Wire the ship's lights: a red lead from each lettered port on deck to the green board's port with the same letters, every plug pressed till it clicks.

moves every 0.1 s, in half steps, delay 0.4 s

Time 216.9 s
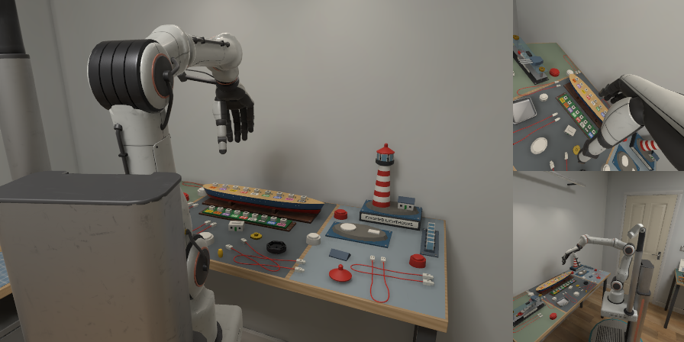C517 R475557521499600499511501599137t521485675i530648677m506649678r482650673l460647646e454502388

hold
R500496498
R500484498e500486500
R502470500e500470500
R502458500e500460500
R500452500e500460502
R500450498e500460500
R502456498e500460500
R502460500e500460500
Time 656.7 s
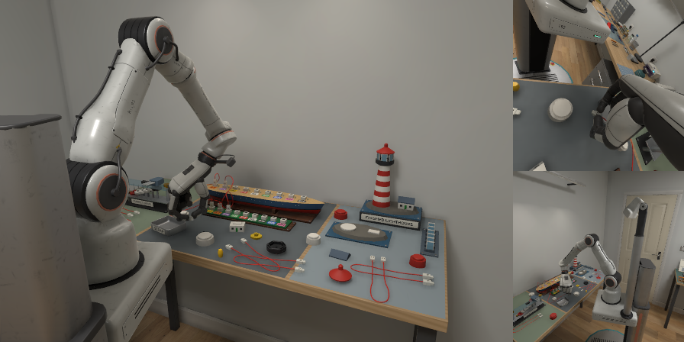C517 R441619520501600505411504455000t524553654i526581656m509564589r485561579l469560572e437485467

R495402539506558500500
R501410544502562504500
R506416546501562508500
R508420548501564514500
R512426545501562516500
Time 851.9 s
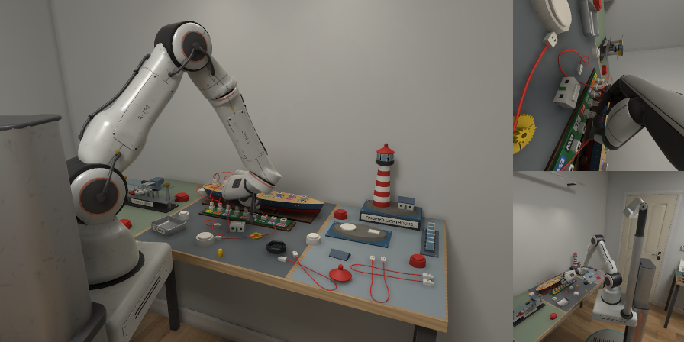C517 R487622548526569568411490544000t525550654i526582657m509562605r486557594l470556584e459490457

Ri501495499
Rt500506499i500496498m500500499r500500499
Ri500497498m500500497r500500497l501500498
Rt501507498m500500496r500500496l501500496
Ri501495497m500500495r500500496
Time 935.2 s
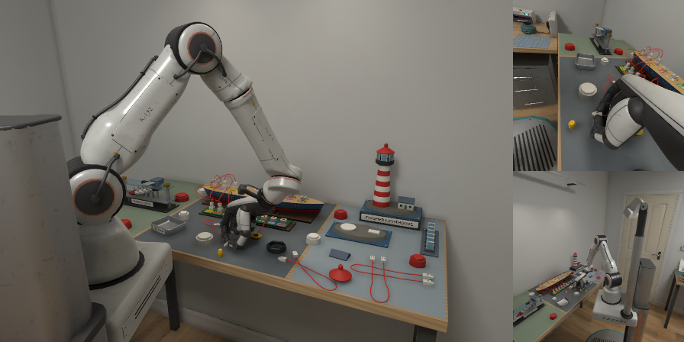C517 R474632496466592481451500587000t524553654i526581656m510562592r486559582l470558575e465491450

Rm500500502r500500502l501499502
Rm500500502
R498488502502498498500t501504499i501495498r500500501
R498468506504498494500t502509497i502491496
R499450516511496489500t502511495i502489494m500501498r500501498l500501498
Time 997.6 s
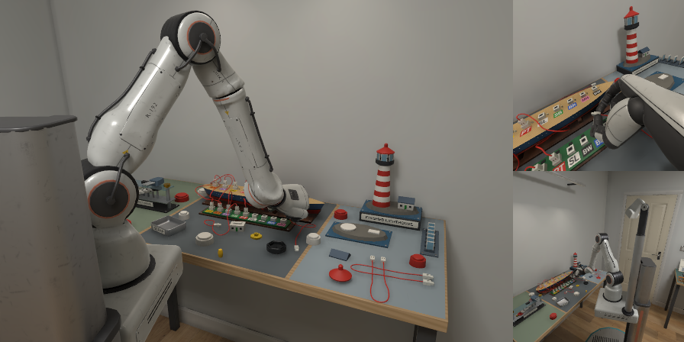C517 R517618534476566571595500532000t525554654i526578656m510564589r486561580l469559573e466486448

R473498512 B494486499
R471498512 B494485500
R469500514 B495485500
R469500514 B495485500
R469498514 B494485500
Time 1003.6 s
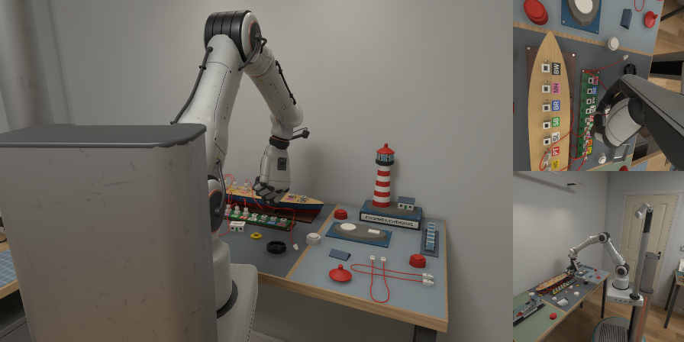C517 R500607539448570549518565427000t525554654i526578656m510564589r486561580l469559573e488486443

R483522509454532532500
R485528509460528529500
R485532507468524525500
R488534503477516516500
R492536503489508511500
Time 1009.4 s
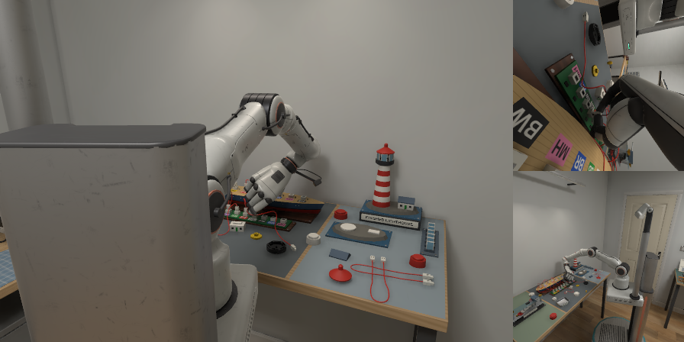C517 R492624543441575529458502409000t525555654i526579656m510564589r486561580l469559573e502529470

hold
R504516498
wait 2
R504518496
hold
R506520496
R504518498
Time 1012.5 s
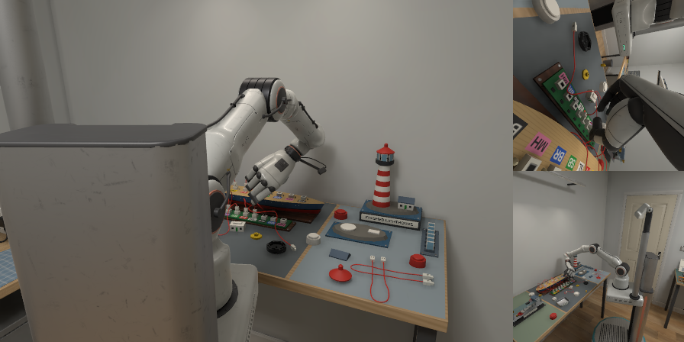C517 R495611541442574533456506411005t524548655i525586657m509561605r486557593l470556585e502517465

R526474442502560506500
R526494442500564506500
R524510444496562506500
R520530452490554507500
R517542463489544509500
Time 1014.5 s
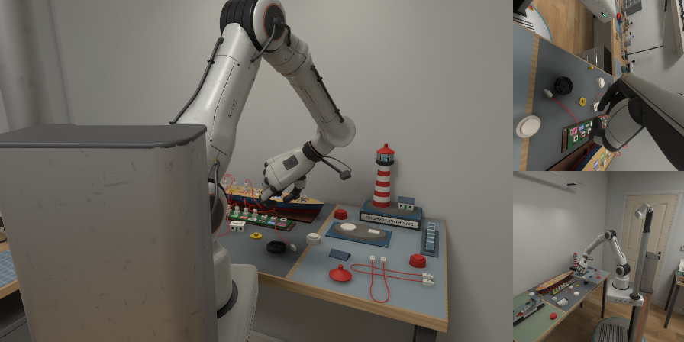C517 R514604509487586550408508462007t524547655i525587657m509562606r486557594l470556585e498482429

R509540467457462467500
R508538471464468471500
R506536475468474476500
R506534479475480482500
R505530484483488489500
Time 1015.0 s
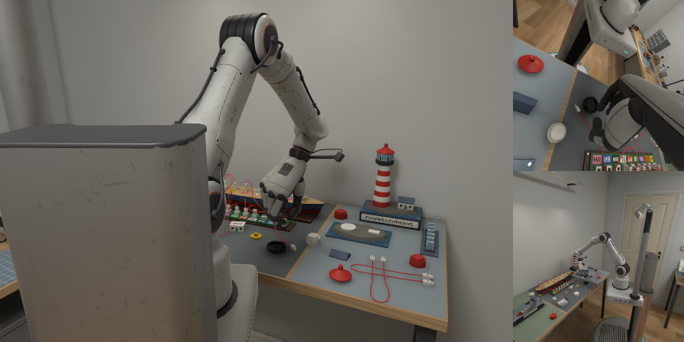C517 R518616496501599511433508426007t524547655i525587657m509562606r486557594l470556585e496488442

R501518488492496495500
hold
hold
R504516498
R508532495498500500500
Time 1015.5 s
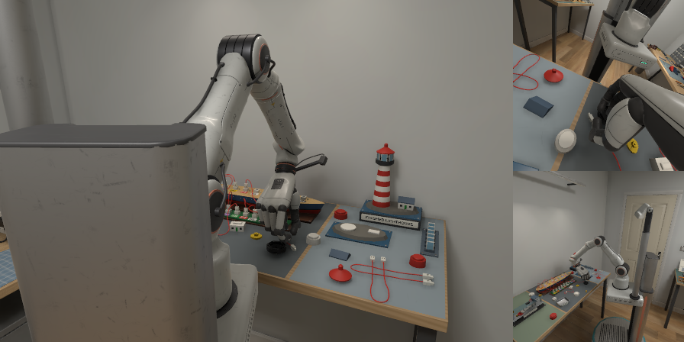C517 R521625490517598489449499414007t524547655i525587657m509562606r486557594l470556585e492497453

R508534495
R506528498
R504518496
R504510496
R502504498500500500500
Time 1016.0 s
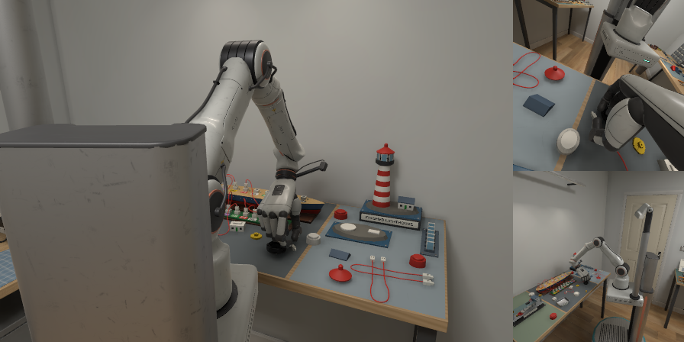C517 R522630489517598488449498414007t524547655i525587657m509562606r486557594l470556585e493500456

hold
hold
Rt500501501i499499500
Rt500505501i500495500
hold
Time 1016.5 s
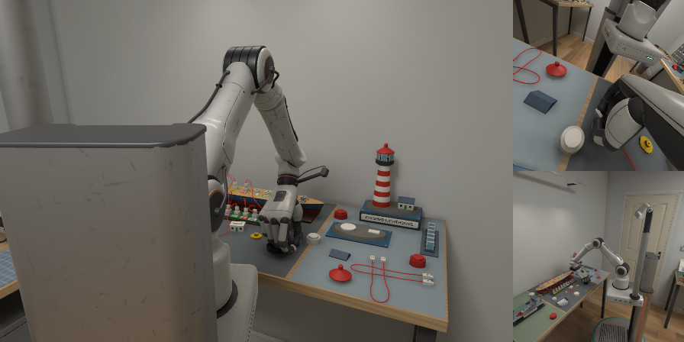C517 R523633489517598487449498414006t524547654i526587656m509562606r486557594l470556585e495502458

Ri501495500
Rt500502500i501495500
Rt500502500i501495500
Rt500498500i500499500
Rt500500499i500499499m500500498r500500499l500500498
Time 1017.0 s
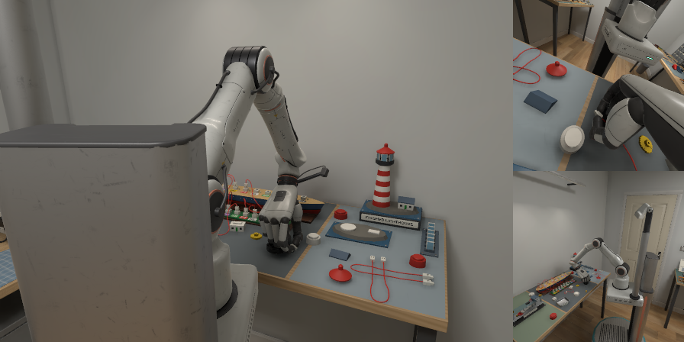C517 R523633489517598488449498414000t525551654i525583657m509561606r486557594l470556585e495502458

Rt500503498i500497497m500499495r500500496l500500496
Rt501505498i501496497r500500496l501500496
Rm500500495r500500496l501501496
Ri501496499m500500495r500500496l501501496
Rt501502500i500498500m500500495r500501496
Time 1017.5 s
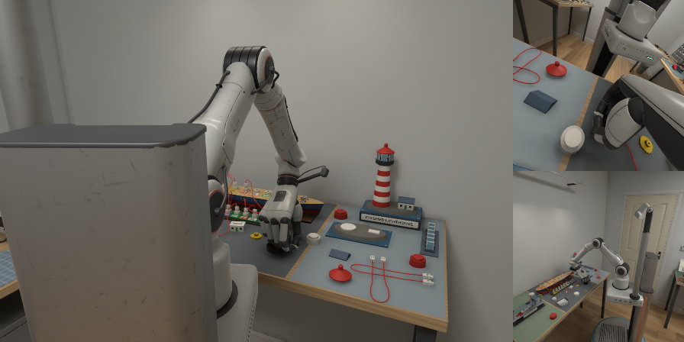C517 R523633489517598488449498414000t525551654i526580656m509562604r486557593l470556584e495502458

Rt500501500i499499500m500500496r500501496l500501497
Rm500501497
Rm500502499r499502498
hold
R500500498
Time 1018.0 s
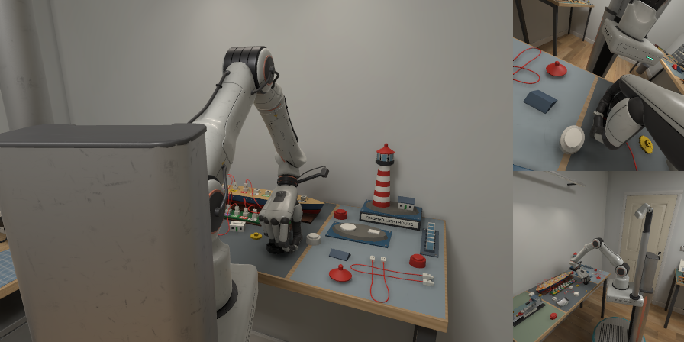C517 R523634489517598488449498414000t525553653i526579656m509561596r486557586l470557578e495502458

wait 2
R500492496t501502500i501497499
R500482496t501503500m500500499l500500499
R500466498t500502499r500501499
R500458498t500502499i500498499
R500472498m500500501r500500501l501500501
R500490498i500497499r500500501l501500501
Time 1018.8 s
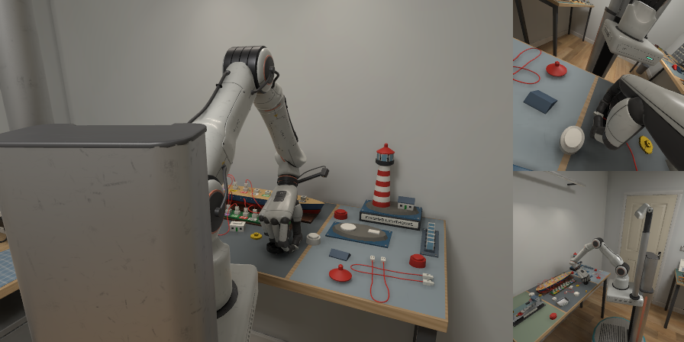C517 R523633489517598488449498414000t524552654i526579656m509563594r486559584l470558576e495502457

Ri500498499l501500500
hold
R500498500t501502500l501500500
R503486508502500498500
R505476518504496498500
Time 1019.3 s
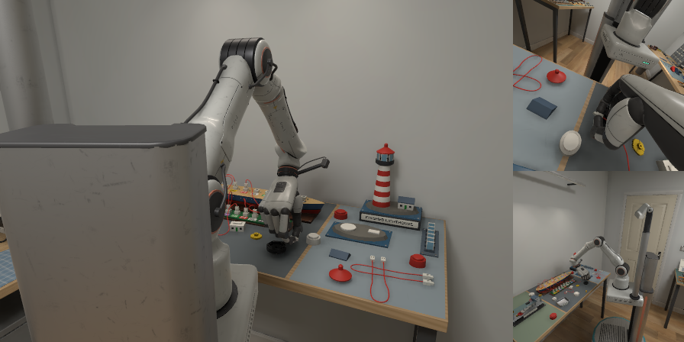C517 R523626489517598488449498414000t524552654i526579656m509563594r486559584l469558576e494498455

R511474537506488500500
R518480557504482502500
R524494574502480502500
R526508580500478500500t501503499i501497499
R524518572500480500500m500500499r500500499l500500499
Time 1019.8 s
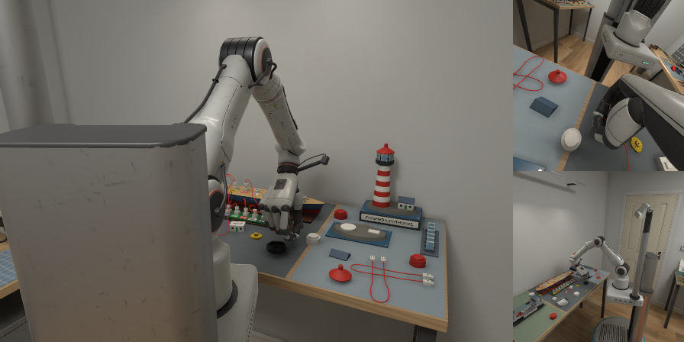C517 R524624491518598489450500413000t524552654i526579656m509563594r486560584l470558576e493498454

R519526559500484500500t501504498i501496498m500500498r500501498l500501498
R513528539502490500500m500501497r500501497
R508528521t501505498i500495498m500501497r499501497l500501498
R503524508502498498500
R500518502t501504498m500500498r500501498l500501499
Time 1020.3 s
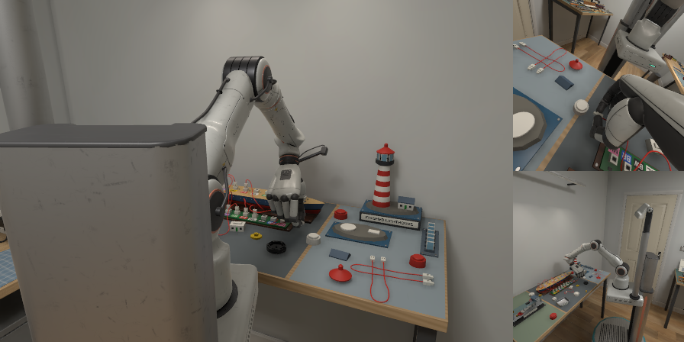C517 R530623510517598494467500406000t525553654i526579657m509563594r486559584l470558576e494509463

R500512498t501503498i501497498
R500508498t500501499i500498499m500500501r500500501l501500500
R500506498m500499503r500499502l501499502
R500504498m500499504r500499503l501498503
hold
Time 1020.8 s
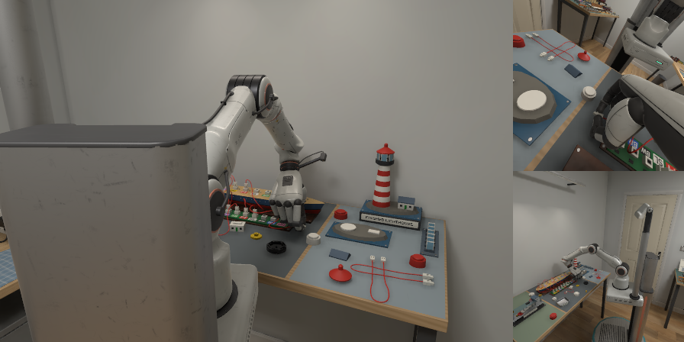C517 R532631516518598494471500404000t525553654i526579657m509564590r485561580l469559573e494518468

hold
hold
Ri500499500
Rt501500500i500499500
Rt500499500i500501500
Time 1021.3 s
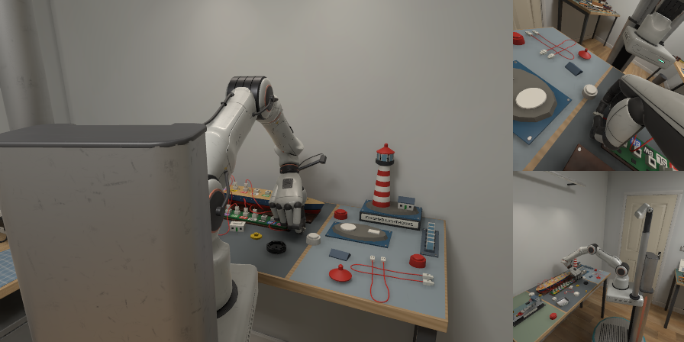C517 R532632516518598495471500404000t524552654i526579657m510563593r486560583l469558576e495518468

Rt500498500i500502499
Rt500497500i500503500
Rt500497500i500503500
Rt500496500i499506500m500500503r500499503l500499502
Rm500499508r500501505l501498506
Rt500499501m499500508r500501505
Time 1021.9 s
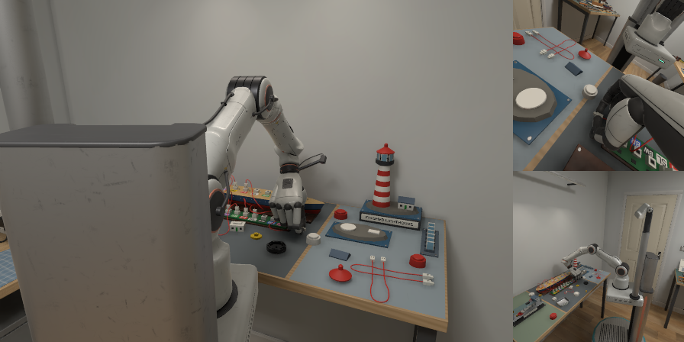C517 R532632516518598495471500404000t524551654i526580657m510563593r486560583l469558576e495518468

Rm499500507r500500503l501499505
Rr499500503
Rm500500503r500499502l500500503
Rr500499502
hold
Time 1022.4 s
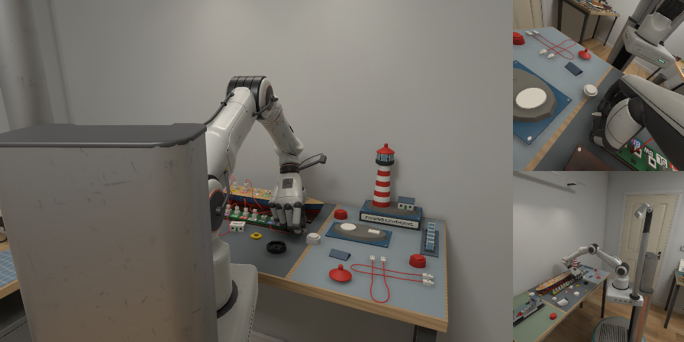C517 R532632516518598495471500404007t524546654i525587657m509562600r486560588l470556581e495518468

Rr500499502
Rm500500501
Rr500499501
Rr500499501
hold
R498498498500492494500
R498498498498480480500
R496498496496470468500
R494498496495464462500
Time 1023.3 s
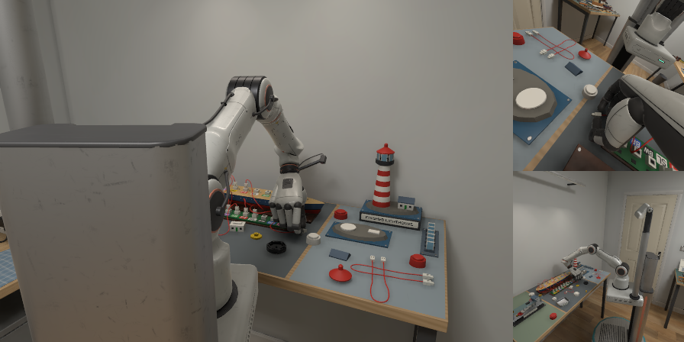C517 R532632516518598495471500404007t524547655i525588657m509561605r486558593l469555585e495518468

R494500496495464460500
R494500496495464460500
R496500496496472468500
R498496498499486484500
hold
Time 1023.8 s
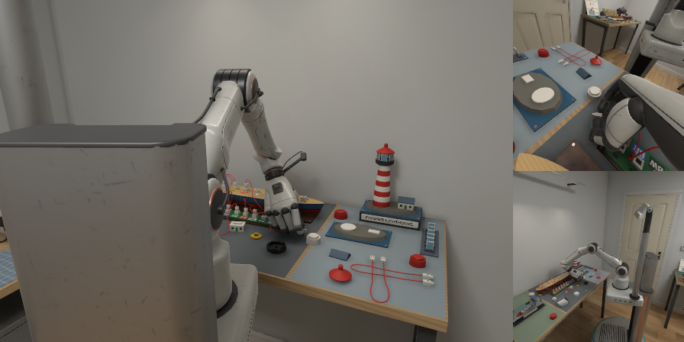C517 R533632516542591499495501400007t524547655i525588657m509561605r486557594l469555585e486514469

R500498498
hold
R500502498t500501499
R498506496t500503499i500497499m500500498r500500498l501500498
R498508496t500500499i500499500m500501500r500499500l501500500
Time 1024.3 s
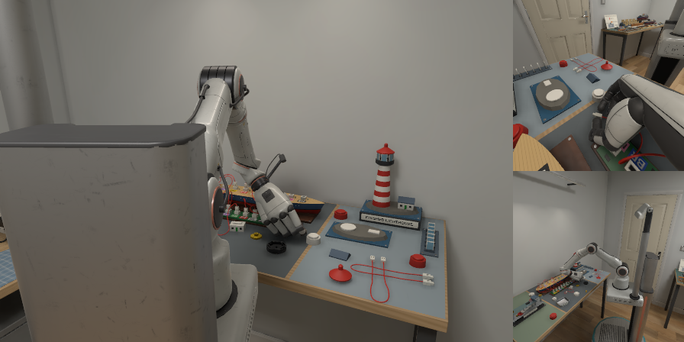C517 R533632516557582505512498401007t524547655i525588657m509561605r486557594l469555585e478512469

R500508498t500502499i500497499m500500499r500500499l501500499
R500508498t500504498i501496498m500500496r500501496l500501497
Rt500505499i501495498r500500496l501500496
R502504496i501496498m500500495r500500496l501501496
Rt499504499i500497499m500500496r500500496l501501496
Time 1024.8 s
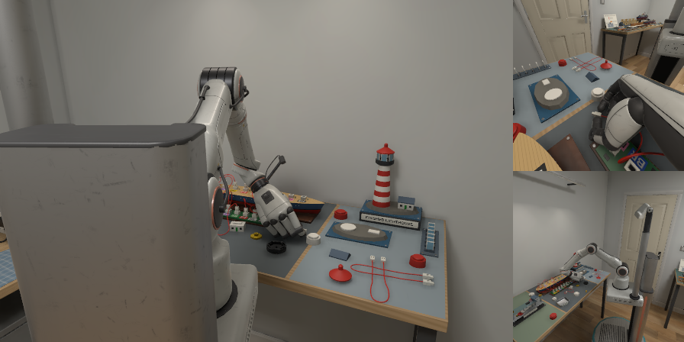C517 R533633516557582505512498401005t525548654i525587656m509562604r486557593l470555584e478513470

Rt498498502i499503502m500499505r500500503l500499503
Rt497496502m500500508r499501505l500499506
R502502496t497496502
R502500498r500500503
R502498498t497497501
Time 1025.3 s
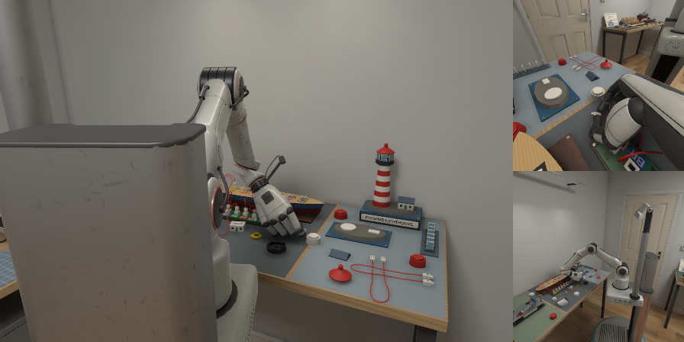C517 R533633516557582506512499401000t526551653i526581654m509561598r486557587l470557578e478513470

R504500500
R502502500t497498501
R500506500
hold
hold
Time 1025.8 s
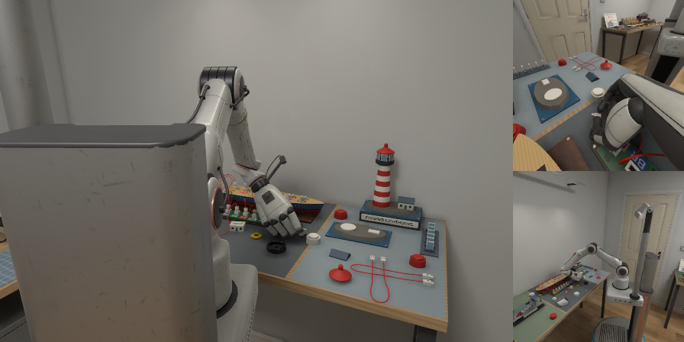C517 R533633516557582506512499401004t525549655i525585656m509561606r486557594l470556585e478513469

R502504498
hold
Rt498497500
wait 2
Rt499504500i500495500
Rt500504500
Rt500504500i501495500
Rt500504500i501495500
Rt499499500i500498500
R500502496498500498500t499501499i500498498m500500499r500500499l500500499
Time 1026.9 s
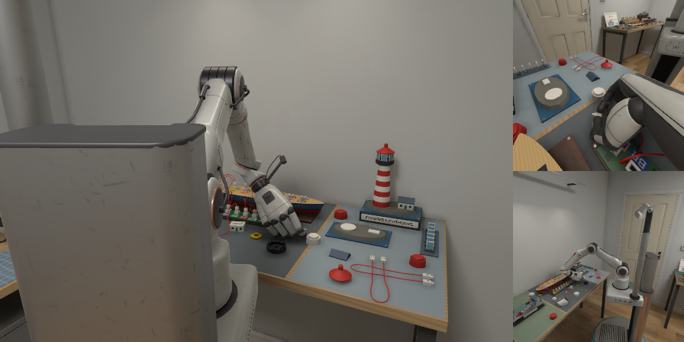C517 R533633516557582506512500401000t525550654i525583657m509561606r486557594l470556585e478513469

Rt499504498i501495497m500500496r500501496l500500497
R500502498t499507498i501494497m500499495r500500496l501500496
Rm500500495r500500496l501501496
Rm500500495r500500496l501501496
Rm500500495r500500496l501501497
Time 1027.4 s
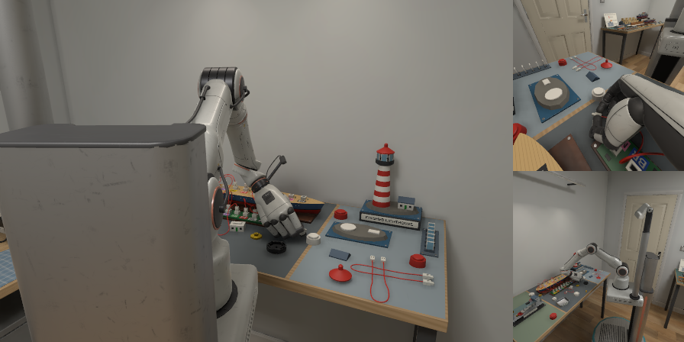C517 R533633516557582506512499401000t526552654i526579656m509561605r486557593l470556584e478513470

Rm500500496r500501496l501501497
Rm500500496r500501496l500501497
R500498496i501494497m500500496r499501496l500501497
R500490496m500500496r499501496l500501497
R500474498
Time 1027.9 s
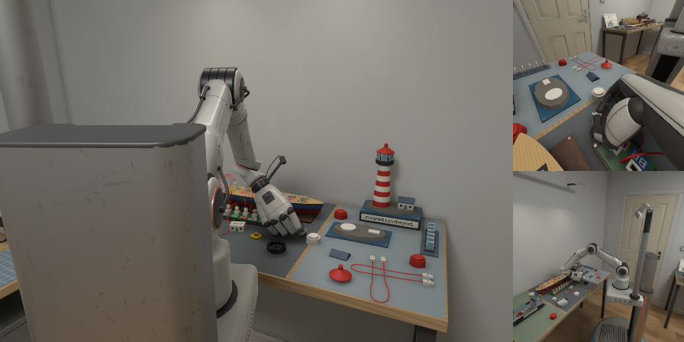C517 R533633516557582506511499401000t526553654i526579656m510561596r486557586l470557578e478513470

R500458500t501503498i501496498m500502498r500502498l500501498
R500464498t501503499
R502482498t500502499i500497499m500501501r500501501l500500501
R502496498t500503499l501499502
Rt500502499m500500503r500500502l501499502
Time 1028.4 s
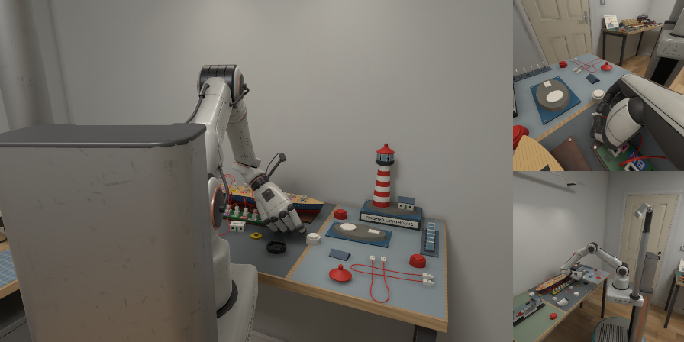C517 R533629516557582506512498401000t525553654i526579657m510561591r486559581l469559573e478512469

Rr500500502l501499502
R498490500502500500500m499500503
R494472504504498500500r500499502
R483456515506492498500
R469452535506484496500
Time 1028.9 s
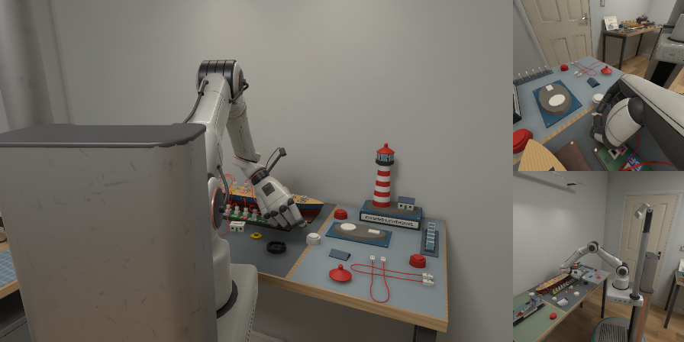C517 R533626516557582505512498401000t525552654i526579657m510563592r486560582l469558575e478509467

R458470547506480496500
R454502552502478494500
R465526541498482494500t501503499
R480536524498490498500
R493528509i501496498m500500499r499501499
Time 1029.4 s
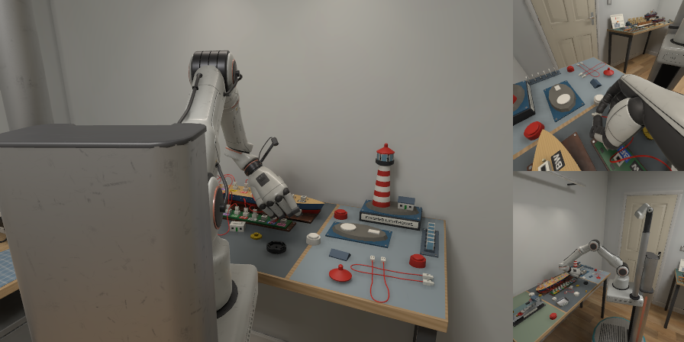C517 R528617522558580514520502402000t525552654i526579657m509563594r486559584l470558576e474504464

R498512500500498500500t500504498m500500498r499501498l500501499
Rt500503499m500501497r500501497l500501498
Ri500497499m500500499r500500499l501500499
Rm500500501r500500501l501499501
Rt500503499m500499503
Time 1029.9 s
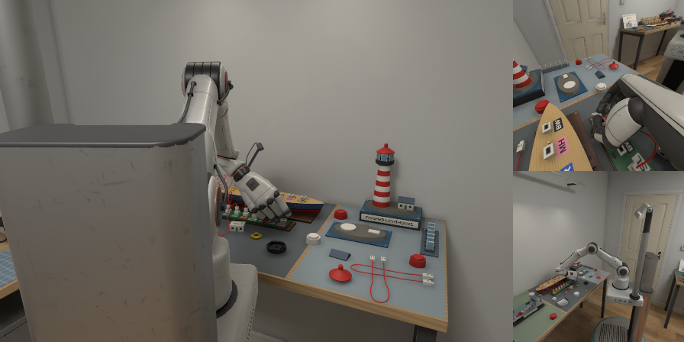C517 R522624530558579519531500405000t525552654i526579657m509563594r486559584l469558576e469510468

R502506498
R504518500
R504520500500498500500
R504512498
R502506498
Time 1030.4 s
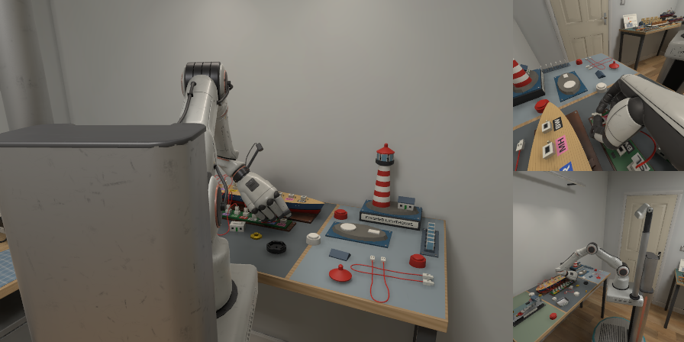C517 R522624530558579519531500405000t525552655i526579657m509562594r486560583l470558576e469510469

R500506498
R500508498r500500501l500500501
R500510498t500504499i501496498
R500508498i501495498m500501499r500500499l501500499
Rt500505498i501495498m500501497r500501497l501501498
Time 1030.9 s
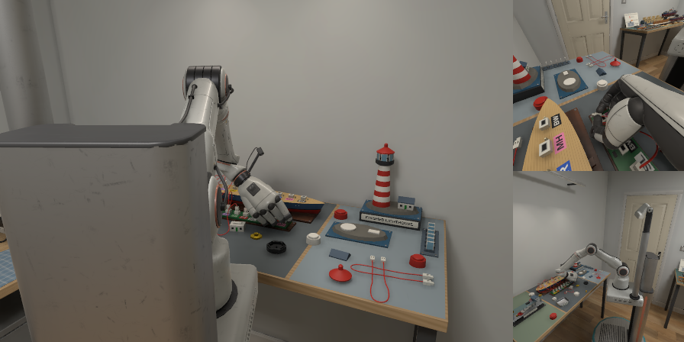C517 R523627531558579520532500405000t525553654i526579657m509562594r486560583l470558576e469512470

R500502498i501494498m500501497r500501496l500501497
Rt500506498m500501497l500501498
Ri501494497r499501498
Rl500501499
Ri501493497
